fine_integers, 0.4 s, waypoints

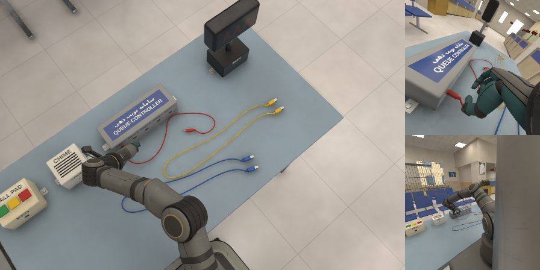R 609 -91 70, 28 -3 -96, -10 -100 0, 10, tips 14 23 90, 14 56 92, 5 37 62. Base. Camera 180 -60 1183, 27 -22 -94, -64 -77 0
60910,-9128,6968,30929,-1483,4461,1024,1437,2328,9013,1449,5563,9180,502,3660,6188,0,0,0

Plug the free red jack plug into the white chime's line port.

58295,-19044,7354,31066,5640,5713,1075,1447,2319,9014,1515,5635,9199,473,3680,6185,-3,21,2
